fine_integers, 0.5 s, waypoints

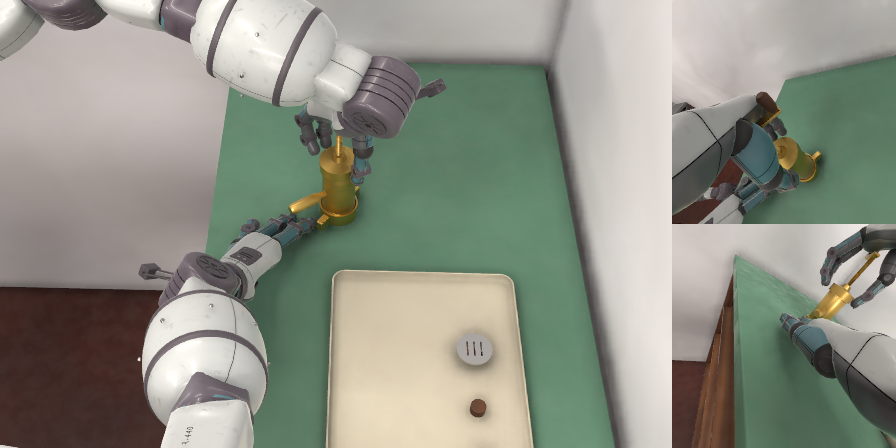R 710 -5 763, 16 12 -98, 81 55 19, 35, tips 73 128 92, 37 177 120, 6 189 126. L 876 69 925, 0 0 -100, 25 -97 0, 69, tips 21 -13 153, 30 -103 155, 6 -103 154. Base. Camera 488 -814 1937, 25 58 -77, 92 -39 1
70962,-545,76262,14182,26953,2694,3504,7285,12772,9200,3721,17702,11971,627,18931,12576,87601,6872,92531,31122,4002,45,6934,2132,-1346,15299,2985,-10326,15470,583,-10316,15432,0,0,0

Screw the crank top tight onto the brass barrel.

70773,-566,75867,14256,27131,2378,3176,7267,12784,9193,3712,17700,11973,635,18256,13293,87875,6686,92441,31128,3999,38,5504,2145,-1664,15302,2981,-9261,15471,587,-9252,15435,-10,-16,-2
